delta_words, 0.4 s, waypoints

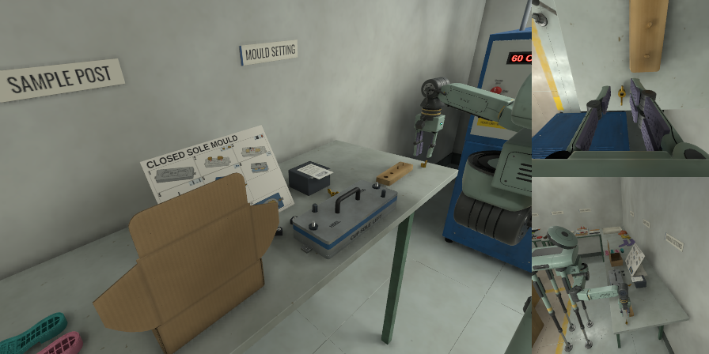R 592 453 1038, -1 100 -1, -61 0 79, 31. Base. Camera 531, -4 44 90, 100 9 0

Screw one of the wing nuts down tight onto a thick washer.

R right 21 down 22 away 20 cw 1 B500500500
